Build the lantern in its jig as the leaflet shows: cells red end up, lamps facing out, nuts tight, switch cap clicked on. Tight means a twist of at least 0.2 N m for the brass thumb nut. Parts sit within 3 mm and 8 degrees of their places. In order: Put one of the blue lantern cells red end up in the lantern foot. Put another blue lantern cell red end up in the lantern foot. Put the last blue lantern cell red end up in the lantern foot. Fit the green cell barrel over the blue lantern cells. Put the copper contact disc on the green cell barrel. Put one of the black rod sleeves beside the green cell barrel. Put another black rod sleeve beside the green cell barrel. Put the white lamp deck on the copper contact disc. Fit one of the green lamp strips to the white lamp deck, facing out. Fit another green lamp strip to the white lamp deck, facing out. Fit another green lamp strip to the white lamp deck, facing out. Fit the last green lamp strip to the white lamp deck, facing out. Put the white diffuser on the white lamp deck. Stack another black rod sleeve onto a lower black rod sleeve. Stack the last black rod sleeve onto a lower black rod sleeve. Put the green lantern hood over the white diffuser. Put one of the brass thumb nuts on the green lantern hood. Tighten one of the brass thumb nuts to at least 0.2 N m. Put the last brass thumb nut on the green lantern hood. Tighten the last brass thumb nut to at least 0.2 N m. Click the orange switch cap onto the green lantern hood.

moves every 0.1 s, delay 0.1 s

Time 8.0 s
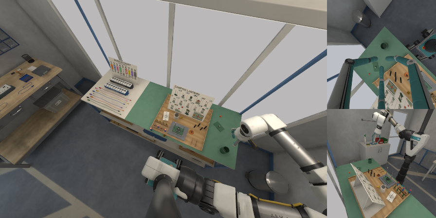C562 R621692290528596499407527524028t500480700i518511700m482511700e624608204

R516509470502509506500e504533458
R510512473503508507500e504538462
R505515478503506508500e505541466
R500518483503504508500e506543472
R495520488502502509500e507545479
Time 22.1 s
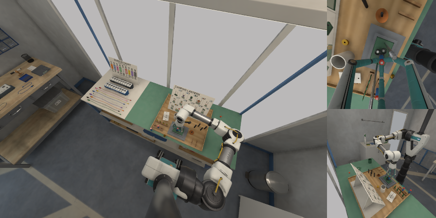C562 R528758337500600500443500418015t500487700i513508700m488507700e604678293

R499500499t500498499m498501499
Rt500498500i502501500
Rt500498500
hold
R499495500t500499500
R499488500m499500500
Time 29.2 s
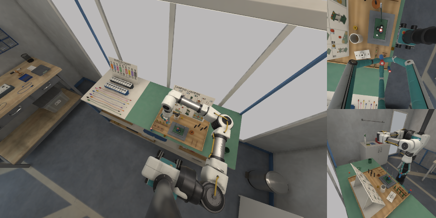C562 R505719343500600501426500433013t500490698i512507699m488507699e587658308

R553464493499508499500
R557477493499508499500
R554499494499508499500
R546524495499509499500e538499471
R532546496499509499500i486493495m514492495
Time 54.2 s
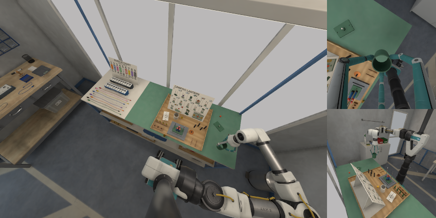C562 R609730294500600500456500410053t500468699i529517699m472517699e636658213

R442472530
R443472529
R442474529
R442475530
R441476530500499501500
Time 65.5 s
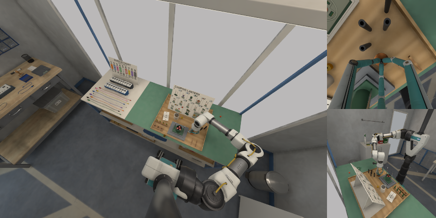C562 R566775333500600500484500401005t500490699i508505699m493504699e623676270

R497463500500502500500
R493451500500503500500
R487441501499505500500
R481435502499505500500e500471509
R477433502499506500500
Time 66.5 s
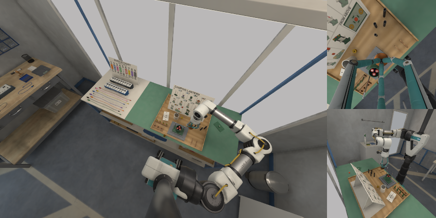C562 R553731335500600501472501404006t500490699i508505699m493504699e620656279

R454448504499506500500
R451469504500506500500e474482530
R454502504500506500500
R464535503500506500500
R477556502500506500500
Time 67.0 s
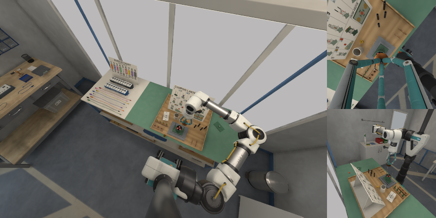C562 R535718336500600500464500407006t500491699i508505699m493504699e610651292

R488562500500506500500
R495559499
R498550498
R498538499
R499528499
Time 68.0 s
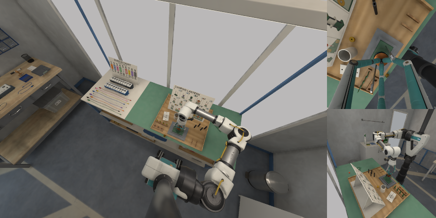C562 R531749336500600500458500409006t500490699i508505699m493504699e607667293

R498499500
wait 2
R498500500
R498502500
R498503499
R498504499
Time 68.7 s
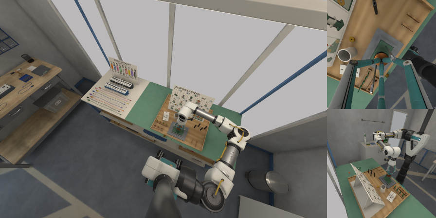C562 R531750337500600500458500409006t500490699i508505699m493504699e607667293

R499504499
R499504500
R499503500
R498503500
R498502499
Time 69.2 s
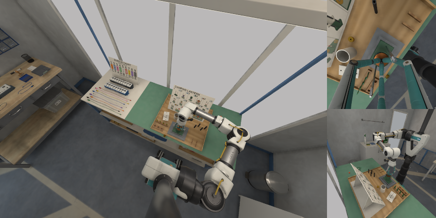C562 R531752337500600500458500409006t500490699i508505699m493504699e607668293

hold
hold
hold
Rt500504499i495497498m505497498
Rt500501500i500500501m500500501
Rt500499500i501501500m499501500
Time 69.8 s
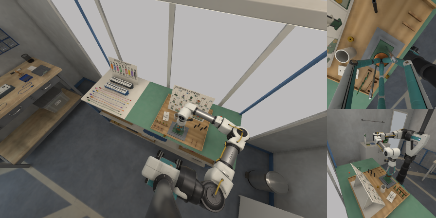C562 R531752337500600500458500409006t500490699i509505699m493504699e607668293

Rt500498500i501501500m499501500
Rt500498499i502501499m498501499
Rt500497500i502501500m498501500
Ri502501500m496502500
Ri502501500
R499495500t500499500
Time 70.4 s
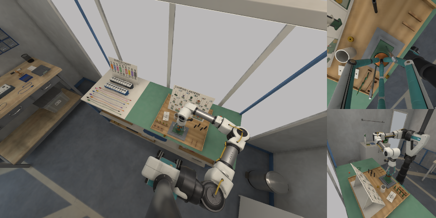C562 R531752337500600500458500409014t500486699i512507699m489507700e607668293

R499488500t500499500
R499476500t500499500m499500500
R498465499
R500453500500502500500t500497500i502501500m498501500e505474499
R502443500500506500500
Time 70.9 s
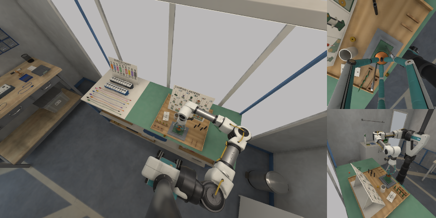C562 R531744337500600500458500409018t500485699i513507699m487507700e608663293

R513441503500509500500t500498500
R529449506500512500500
R545470510500513500500
R556495512500513500500
R558517512499513500500
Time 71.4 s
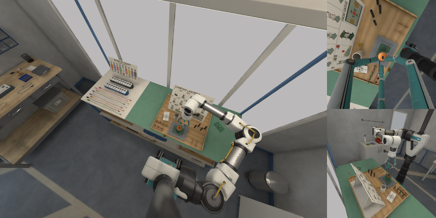C562 R542725339500600500445500416022t500482699i515508699m485508700e615654286

R557532512500513500500
R553541512500514500500
R550546511500514499500
R544549509500513499500
R538548508500512499500
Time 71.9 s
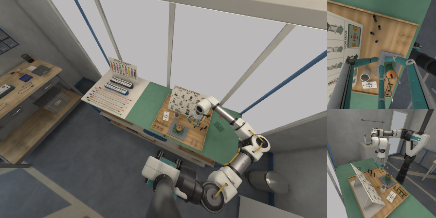C562 R564739344499600499430499428022t500482699i515508699m485508700e622662276

R528543506501510500500
R519535504501508500500
R510527501501505499500e501509496
R504518500501503499500
R500511500
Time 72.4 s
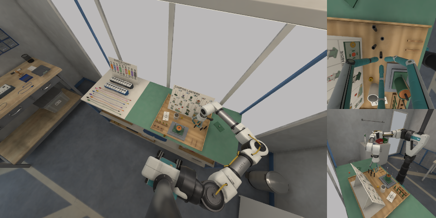C562 R575756347499600500422499438022t500482699i515508699m485508700e622668273

hold
hold
hold
hold
R498504500
R498510499499500500500
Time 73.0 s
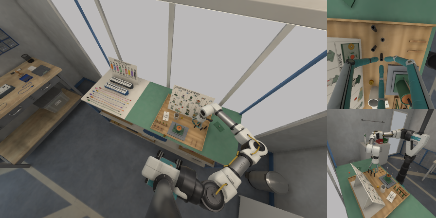C562 R575759347500600500421500438022t500482699i515508699m485508700e623669273

R498514499
R499515499
R499512500
R499509499
hold
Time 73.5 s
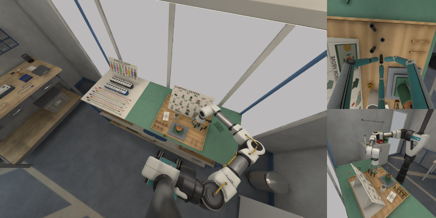C562 R575764347500600499421499438022t500482699i515508699m485508700e622671274

hold
hold
Rt500502500i498499500m503498500
Rt500504500i496498500m505497500
Rt500504500
Rt500504500i496498500m505497500
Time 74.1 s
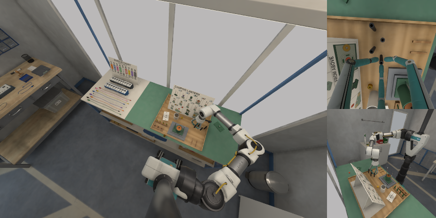C562 R575765347500600499421499438015t500485699i512507699m489506700e622672274

Rt500504500i496498500m505497500
Rt500504500i496498500m505497500
Rt500501499i498499499m503498498
Rt500505498i493496497m508495496
Rt500508497i489493495m511494495
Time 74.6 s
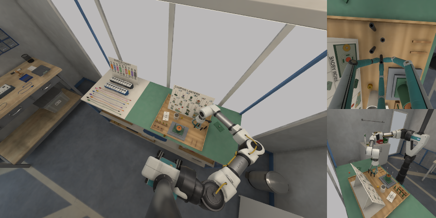C562 R575765347500600499421499438010t500488699i510506700m492504700e622672274

R499492500i490494496
R498483500
R495470500
R490460498500501500500t500505498i494496497m506495497
R479452497
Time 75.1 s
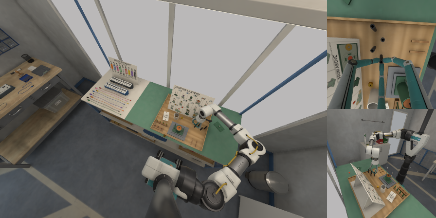C562 R574759347500600500421499438008t500488699i509505699m493505699e622668274

R468447496
R458445496500501499500i494496498
R454446496500502499500
R451449495
R450451494e484475523
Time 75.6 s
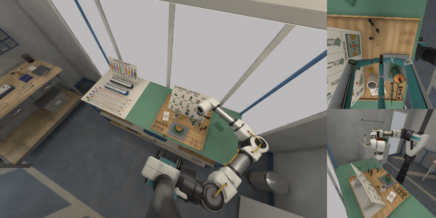C562 R560737345500600500420500440008t500488699i509506699m493504699e619660281

R448452494499501500500e481476524
R447453494499501500500
R445454494
R444459494500502500500
R446464494
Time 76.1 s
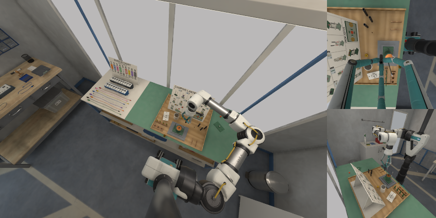C562 R539718343500600500419500441008t500488699i509506699m493504699e609650292

R450472494
R460485495
R471497496i495495498
R483506498499501501500
R492509499
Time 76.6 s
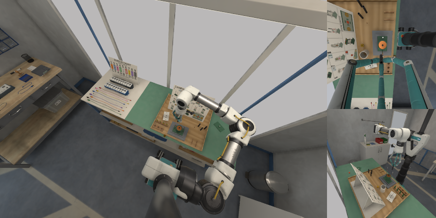C562 R523710341501600500418500442008t500488699i510505699m493504699e600646300

R497507499
hold
hold
hold
Ri493496498m505495498
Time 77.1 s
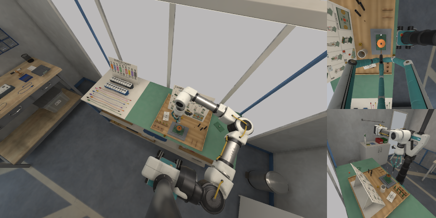C562 R522713341500600499418499443008t500488699i510505699m493504699e600648300

hold
R498500500
R497503500
R497505500
R498506499
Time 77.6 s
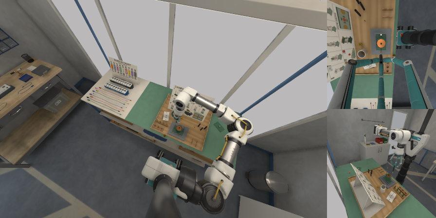C562 R521714341500600499418499443008t500488699i509505699m492504700e600648300

R498505499
R498504499i495495497
R498504499
R498505500
R499505499
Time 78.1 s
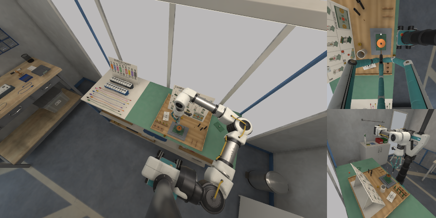C562 R521716341500600499418499443008t500488699i509505699m492504699e600649300

hold
R499501499
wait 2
R499502499
R499505498
R500507498
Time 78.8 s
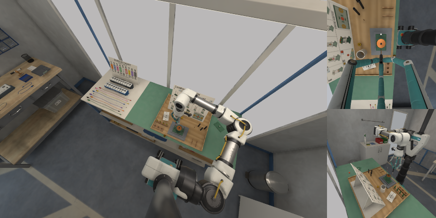C562 R521717341500600499418499443008t500488699i509505699m492503699e600650300

R499508498
R499508499
R498508500
R498505500
hold
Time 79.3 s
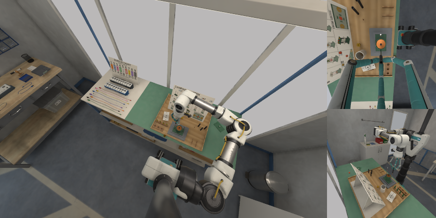C562 R522721341500600499418499443008t500488699i509505699m492504699e600652300

hold
hold
R497506501
R497513502
R497524502
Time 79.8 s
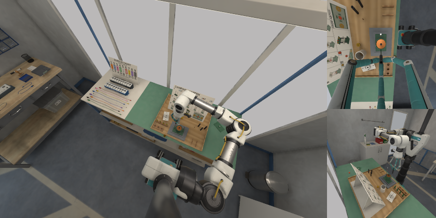C562 R521722341499600499418499443008t500488699i509505699m492503699e600653300

R498532501
R498539499
R498542499501500500500
R498544499
R498544500
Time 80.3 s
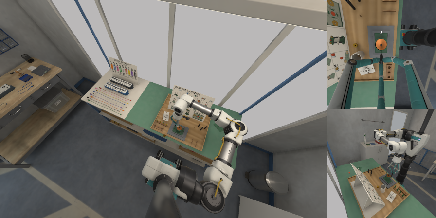C562 R521737341500600499418499443008t500488699i510505699m492503699e599662300

R499542499
R499538499
R499531499
R498524499
R498517500
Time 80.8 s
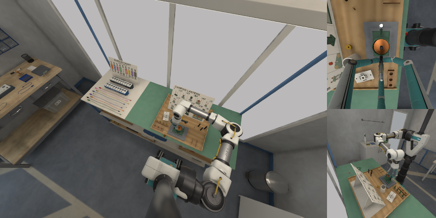C562 R521754341500600500418499443008t500488699i510505699m492503699e598670300

R498512500m507496497
hold
R499502499t500504499i496497499m505497498
Rt500501500i498499500m501499500
Rt500499500i500501500m499500500
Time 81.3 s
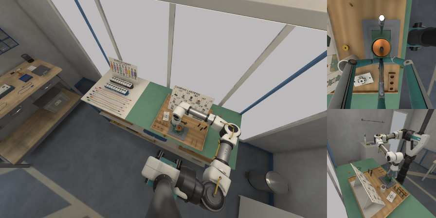C562 R521758341499600500418499443010t500487699i510505699m492504700e598672300

Rt500499500i501501500m498500500
Rt500498500i502501500m498501500
Rt500498500i502501500m498501500
hold
Ri501501500m496503500
R498498500i501501500
R498492500i501501500e501492501
R498483500e502488501
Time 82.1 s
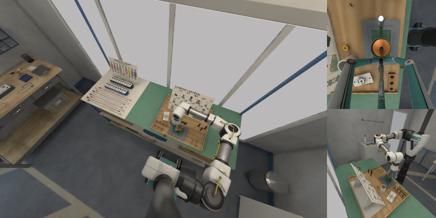C562 R521758341499600500418499443018t500484699i513507699m486507700e598671300

R499472500
R499462499t500498500i502501500m499501500
R499454499
R499449500
R498447499
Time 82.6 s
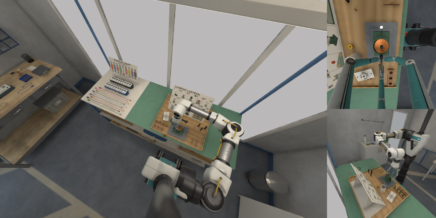C562 R521744341499600500418499443022t500483699i515508699m485509700e599663300

R501448500500499499500
R514455502500495499500
R531465504500490499500
R547483505499486500500
R557499506500483500500
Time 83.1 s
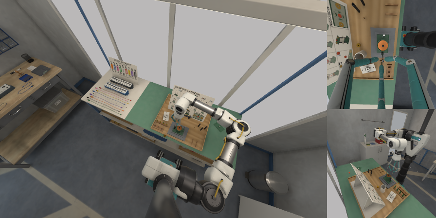C562 R527726342500600500422500437022t500482699i515509699m485509700e605654296

R561512507500483500500
R562519507500482500500
R561522508500483500500
R560525507500482499500
R558528507501483499500
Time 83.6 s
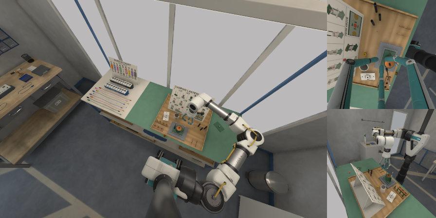C562 R552732346499600500440499420022t500482699i515509699m485509700e617658283

R557530507501482499500
R556533507501483499500
R554535506500483500500
R547535505500484500500
R539534504501486499500
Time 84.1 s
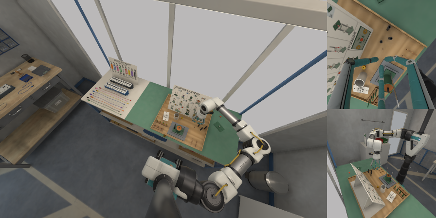C562 R576745349499600500462500408022t500482699i515509699m485509700e624664273

R526529503501489499500
R516525502501492499500
R506518501
R502514500500497500500
hold
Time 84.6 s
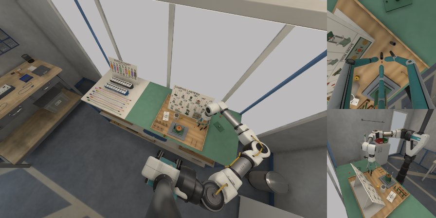C562 R586757350500600500474500403022t500482699i515509699m485509700e624668271

hold
hold
hold
R498504499501500499500e500498501
R498510499e499501502
R498514499e499504501
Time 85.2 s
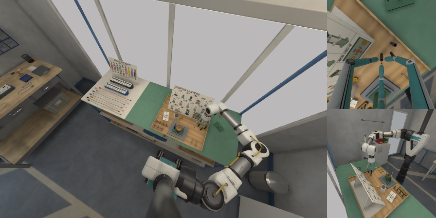C562 R586760350500600501475501403022t500482699i515509699m485509700e624668271

R498514499e498508501
R498512499
R499509499
R499505499
hold
